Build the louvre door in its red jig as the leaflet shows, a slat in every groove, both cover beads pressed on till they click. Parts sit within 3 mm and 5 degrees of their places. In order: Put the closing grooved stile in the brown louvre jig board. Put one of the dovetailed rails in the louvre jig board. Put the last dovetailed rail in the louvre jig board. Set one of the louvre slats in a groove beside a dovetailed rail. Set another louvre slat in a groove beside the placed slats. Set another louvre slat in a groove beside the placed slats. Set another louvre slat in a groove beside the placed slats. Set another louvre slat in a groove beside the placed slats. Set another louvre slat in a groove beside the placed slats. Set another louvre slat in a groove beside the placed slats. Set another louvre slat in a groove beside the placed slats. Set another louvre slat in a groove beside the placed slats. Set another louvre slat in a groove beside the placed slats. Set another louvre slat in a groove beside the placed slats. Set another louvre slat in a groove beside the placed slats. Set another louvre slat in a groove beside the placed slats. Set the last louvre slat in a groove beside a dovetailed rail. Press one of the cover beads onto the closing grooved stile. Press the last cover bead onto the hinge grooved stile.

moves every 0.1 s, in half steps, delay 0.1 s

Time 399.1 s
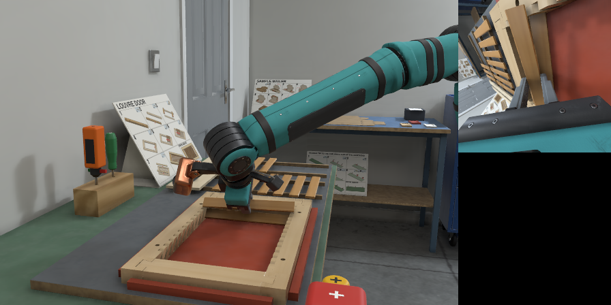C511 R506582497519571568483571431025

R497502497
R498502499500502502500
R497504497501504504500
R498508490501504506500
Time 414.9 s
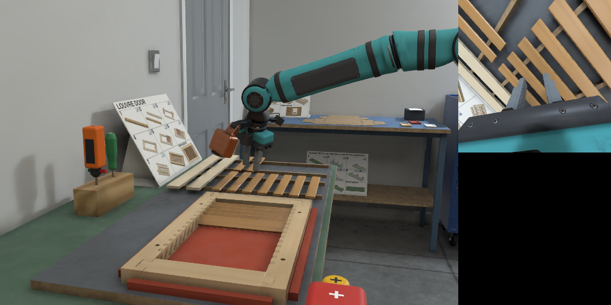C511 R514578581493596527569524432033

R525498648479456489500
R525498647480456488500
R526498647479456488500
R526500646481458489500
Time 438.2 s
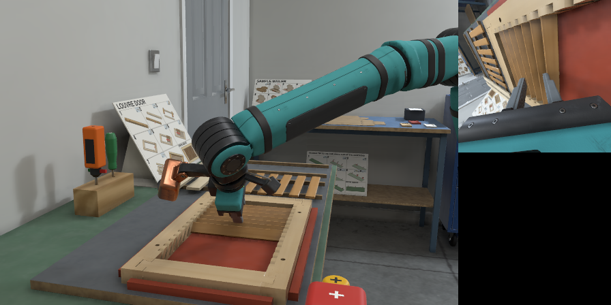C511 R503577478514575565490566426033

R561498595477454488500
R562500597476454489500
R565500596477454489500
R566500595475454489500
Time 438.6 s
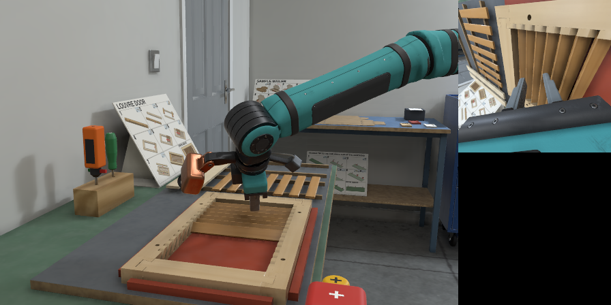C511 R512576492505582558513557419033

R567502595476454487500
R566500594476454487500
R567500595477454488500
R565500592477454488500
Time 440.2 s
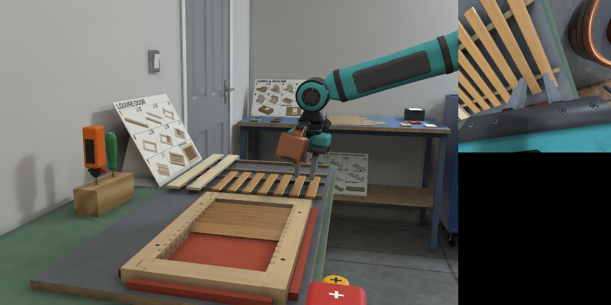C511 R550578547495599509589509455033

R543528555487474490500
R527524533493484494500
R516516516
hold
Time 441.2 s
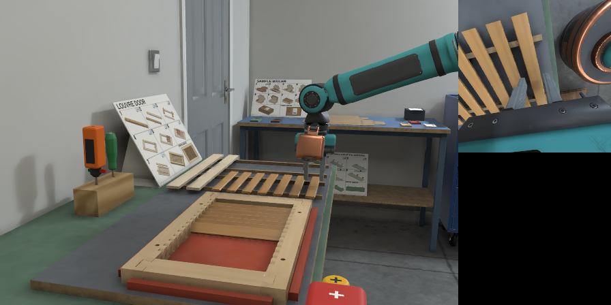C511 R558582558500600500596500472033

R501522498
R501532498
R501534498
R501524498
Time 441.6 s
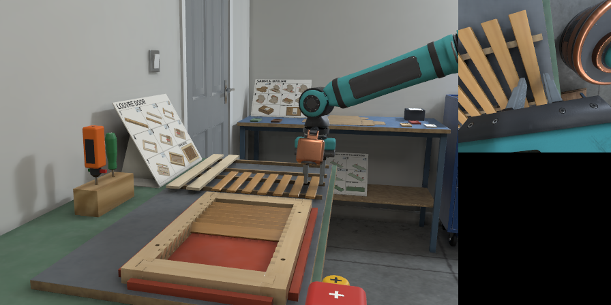C511 R558586558500600500596500472033

hold
hold
hold
hold
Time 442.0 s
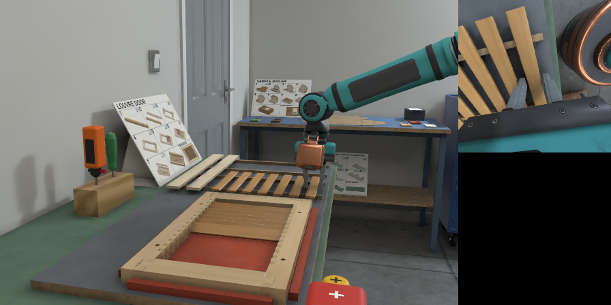C511 R558588557500600500596500472033

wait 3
R501500498
hold
hold
R501498498
hold
hold
R501496498500500500467
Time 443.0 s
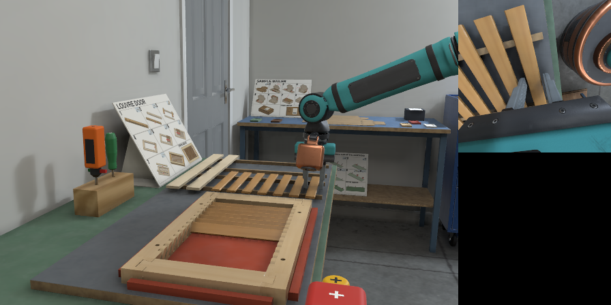C511 R558589557500600500596500472033

hold
hold
R502498499
R500486500
R499462498
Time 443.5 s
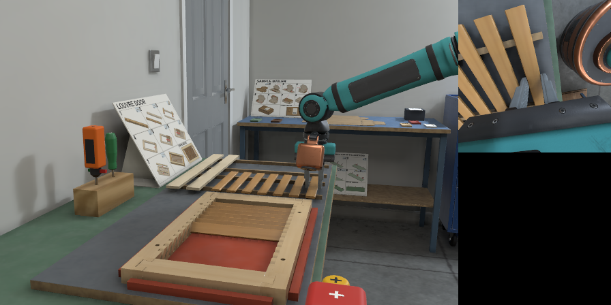C511 R558588557500600500596500472025

R489446483504508501500
R474442460510518505500
R456454436517530507500
R445470421521538512500
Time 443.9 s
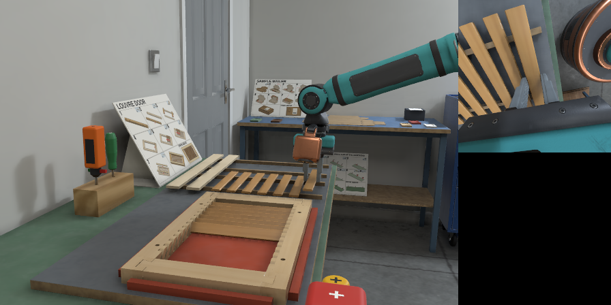C511 R555581553499600504594503465025

R438484414522542513500
R436490412522544515500
R436494411523544515500
R435494410522544515500
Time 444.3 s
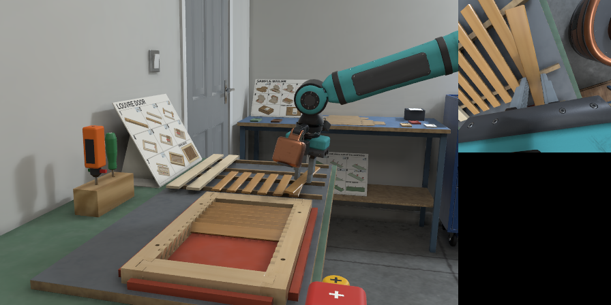C511 R546579542495599515584512448025

R437496410524544515500
R437494410523544515500
R436494410524544514500
R436492409523544514500
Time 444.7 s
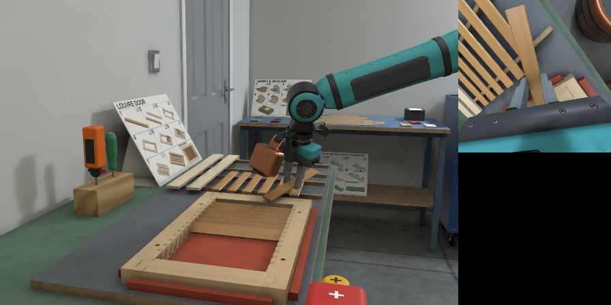C511 R536579529494595529569525432025

R437494410523544514500
R439494409522544514500
R441494410523544513500
R441494410524544514500
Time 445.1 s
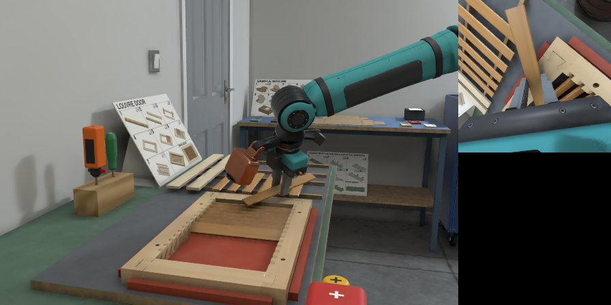C511 R527578515496591542550538422025

R440494410525544513500
R440494409525544513500
R440492411523546513500
R440494410523546513500
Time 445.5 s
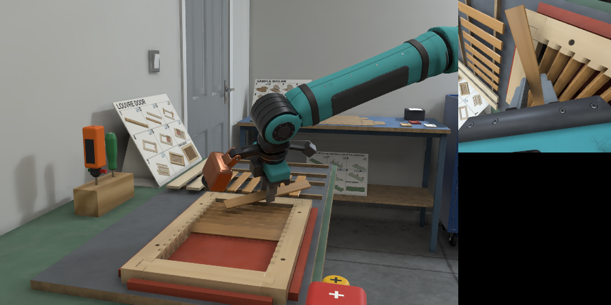C511 R517577501501585553528551419025

R442494410523546514500
R442494410524544512500
R444496411524544512500
R444500412523542510500
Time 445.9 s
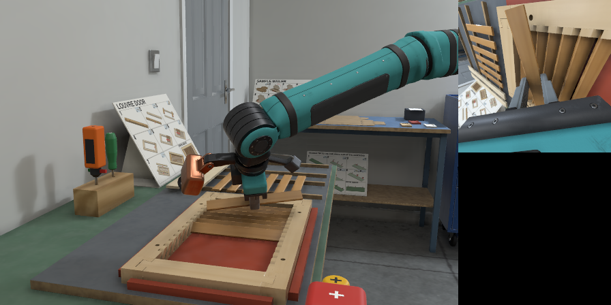C511 R507576486511577563502563422025

R452510423522538511500
R463524439516530507500
R476528460511520505500
R489520480
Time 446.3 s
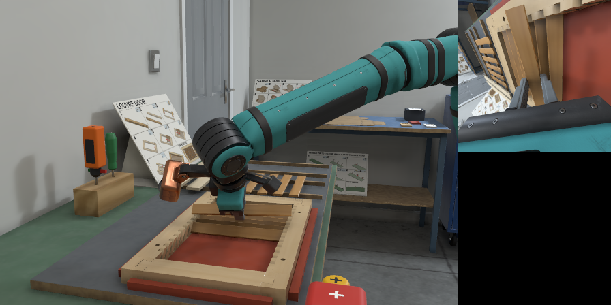C511 R501578476518572567486570429025

R496510491
R502502498500502502500
hold
hold
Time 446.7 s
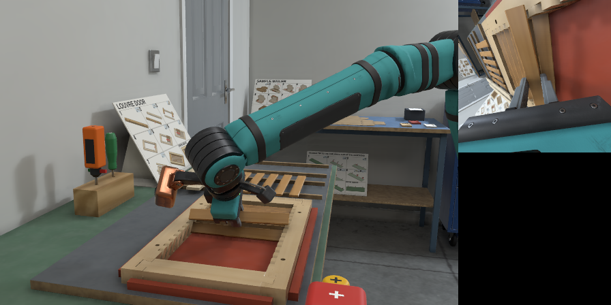C511 R500581474520571568484571431025

hold
R500502498
R499506496
R499508494
R498508492
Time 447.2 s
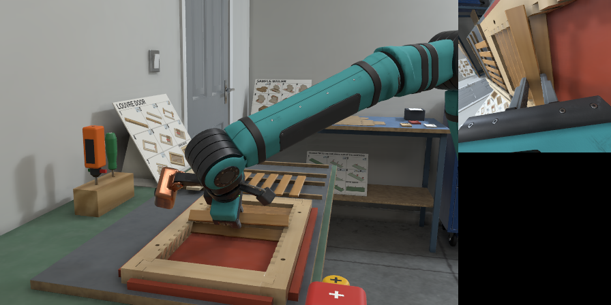C511 R499582474520571568483571431025

R497504497
R496502499
R496502499501504504500
R497504497501506506500
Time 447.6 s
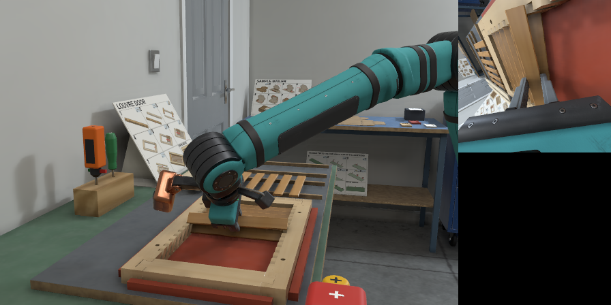C511 R499583473519571568483571431025

R498508492
R499512488
R498514486
R498512486
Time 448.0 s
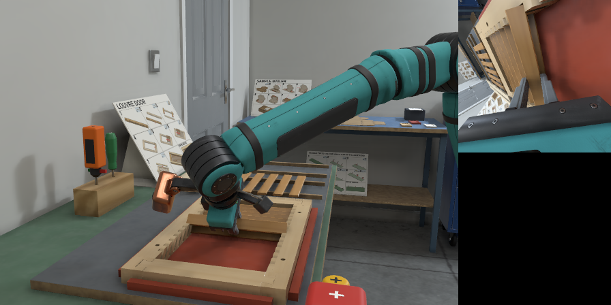C511 R498584471520571568480571432025

R500508492
R501504496
hold
hold
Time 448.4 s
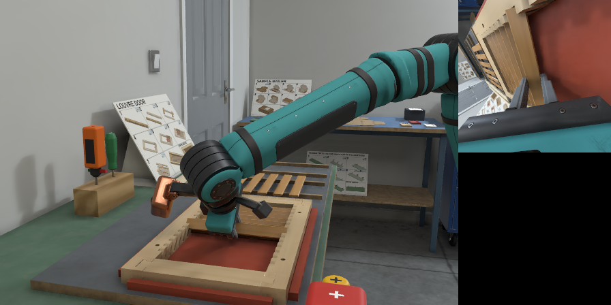C511 R498586470520571568480571432025

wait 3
R503498503
hold
R504498505
hold
hold
R501498504500500500510
R501498504500500500508
hold
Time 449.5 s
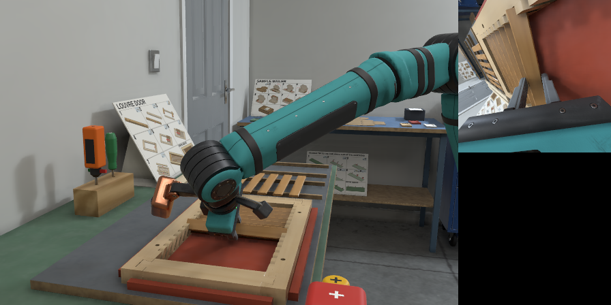C511 R498586470520571568480571432034

hold
R501486496
R497466484
R501448489496494499500
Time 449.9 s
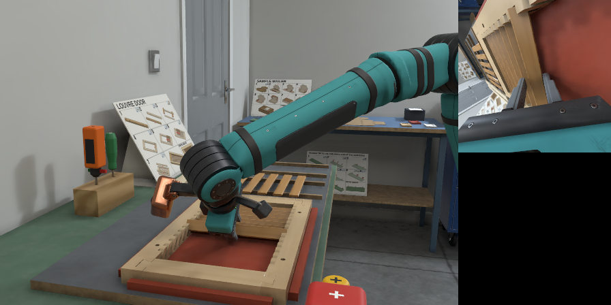C511 R498585470520571568480571432033

R512438513491484497500
R528446548485472492500
R541462578481462490500
R550482594477456488500
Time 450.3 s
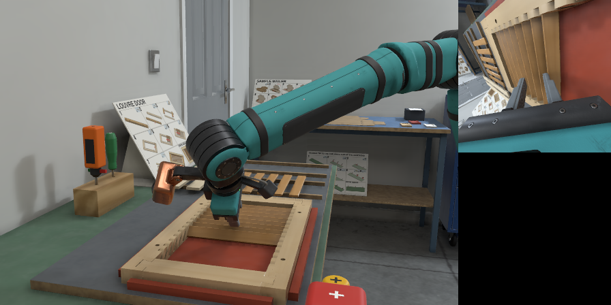C511 R499577472516574566488568427033

R552494602476454489500
R553498603475454487500
R555500605476454487500
R556500606477454488500
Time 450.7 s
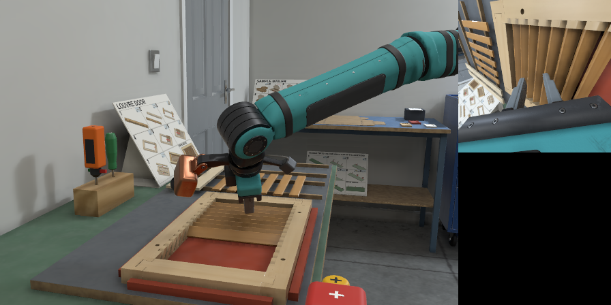C511 R507576487506580559510558419033

R557500605476454488500
R557498605476454488500
R555498604476454488500
R556498604477454489500
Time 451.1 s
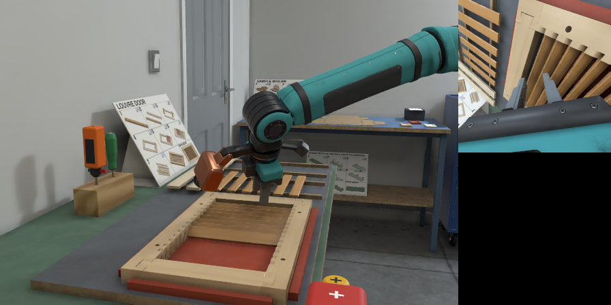C511 R515577503499587549534547418033

R557500604476454489500
R557500604474454488500
R558500604477454488500
R558498602476454488500
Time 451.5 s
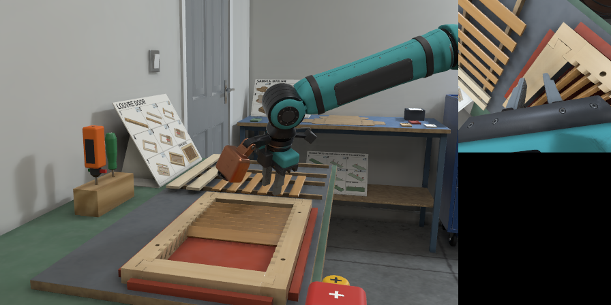C511 R523577518494593537556533424033

R559498603477454487500
R559498602477454487500
R559498602476454487500
R559500603478454487500
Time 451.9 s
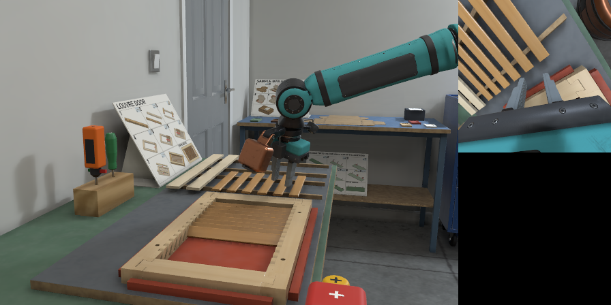C511 R532577534493597523575520437033

R560498603477454487500
R561500601476454487500
R561504599477454486500
R554514587480460488500
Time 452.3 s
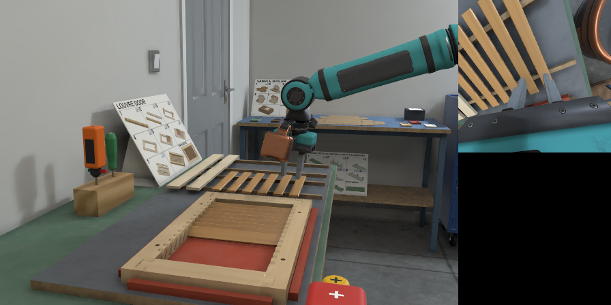C511 R541578549496599509589508455033

R542524571484468490500
R530526548489478494500
R518520528
hold
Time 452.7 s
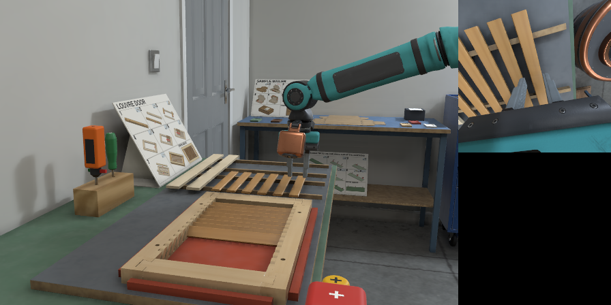C511 R547581561500600499596500471033

hold
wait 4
R501496498
R501496496
hold
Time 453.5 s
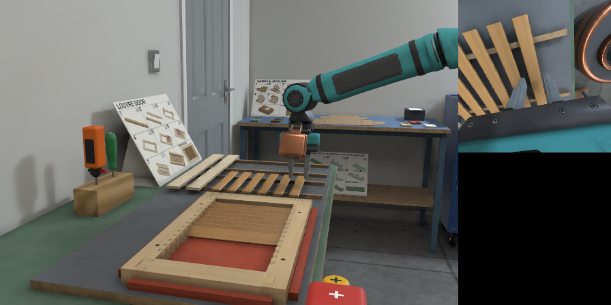C511 R547582561500600499596500472033

R501498496
hold
hold
hold
R501512498502500499500
